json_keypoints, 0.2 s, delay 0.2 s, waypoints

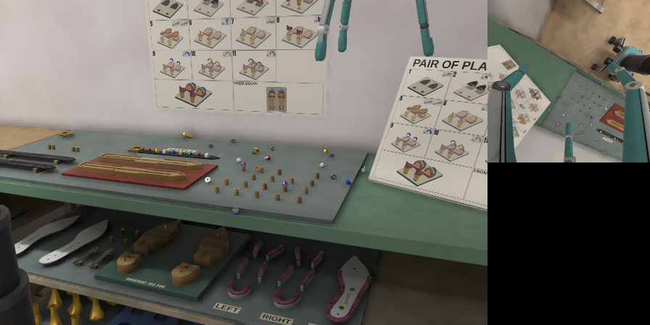R 314 -570 308, 0 0 -100, 0 100 0, 175, tips 0 -96 200, 83 48 200, -83 48 200. Base. Camera -447 -678 361, 88 37 -30, 38 -93 -3
{"arm": {"points": [314.2, -569.9, 428.1, 314.2, -667.3, 308.0, 314.0, -472.4, 308.1], "thumb": [0.0, -96.2, 199.6], "index": [83.2, 48.0, 199.6], "middle": [-83.2, 47.9, 199.6]}, "base": [0.0, 0.0, 0.000]}

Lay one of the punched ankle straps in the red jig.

{"arm": {"points": [315.3, -566.9, 429.5, 315.3, -664.4, 309.5, 315.1, -469.5, 309.4]}, "base": [2.9, 109.7, 0.000]}
